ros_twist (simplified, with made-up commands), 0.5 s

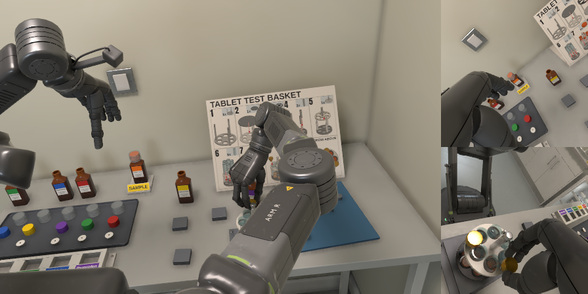R 520 -296 118, 0 0 -100, -66 75 0, 17, tips 15 30 125, 24 62 126, 6 63 125, -10 43 56, -22 41 52. L 438 -12 407, 0 0 -100, -100 0 0, 96, tips 15 12 123, 21 -106 124, 4 -106 125, -13 -107 122, -28 -104 102. Base. Camera -198 -300 721, 85 8 -51, 2 -99 -11

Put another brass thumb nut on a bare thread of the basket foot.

right_twist: {linear: {x: -0.001, y: 0.000, z: -0.014}, angular: {x: 0.00, y: 0.00, z: 0.01}}
right_gripper: {position: 0.002}
right_thumb: {thumb_x: -0.002, thumb_y: 0.006, thumb_z: -0.003}
right_index: {index_x: 0.000, index_y: -0.003, index_z: -0.002}
right_middle: {middle_x: 0.000, middle_y: -0.002, middle_z: -0.001}
right_ring: {ring_x: 0.000, ring_y: 0.000, ring_z: 0.000}
right_little: {little_x: 0.000, little_y: 0.000, little_z: 0.000}
left_twist: {linear: {x: 0.000, y: 0.000, z: 0.000}, angular: {x: 0.00, y: 0.00, z: 0.00}}
left_gripper: {position: 0.096}
left_thumb: {thumb_x: 0.000, thumb_y: 0.000, thumb_z: 0.000}
left_index: {index_x: 0.000, index_y: 0.000, index_z: 0.000}
left_middle: {middle_x: 0.000, middle_y: 0.000, middle_z: 0.000}
left_ring: {ring_x: 0.000, ring_y: 0.000, ring_z: 0.000}
left_little: {little_x: 0.000, little_y: 0.000, little_z: 0.000}
cmd_vel: {linear: {x: 0.000, y: 0.000}, angular: {z: 0.000}}
